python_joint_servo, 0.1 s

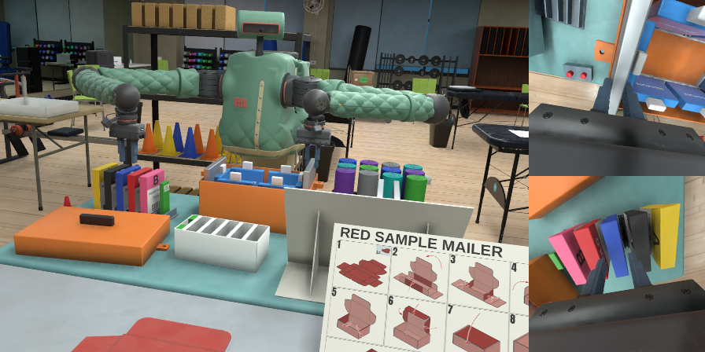R joints 93 43 -92 101 92 -89 57, 795 -178 193, 0 0 -100, 2 -100 0, 36. L joints 86 77 -83 128 91 -93 58, 578 404 202, 0 0 -100, 13 -99 -1, 19. Torso joints 579. Camera 2077 763 586, -91 -32 -27, -34 94 5
right.servo_j([1.622, 0.752, -1.613, 1.769, 1.599, -1.547, 0.992])
right.gripper.move(0.036)
left.servo_j([1.503, 1.351, -1.448, 2.234, 1.586, -1.627, 1.013])
left.gripper.move(0.019)
torso.move(0.579)

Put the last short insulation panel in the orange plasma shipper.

left.servo_j([1.511, 1.354, -1.491, 2.238, 1.564, -1.597, 1.013])
left.gripper.move(0.000)
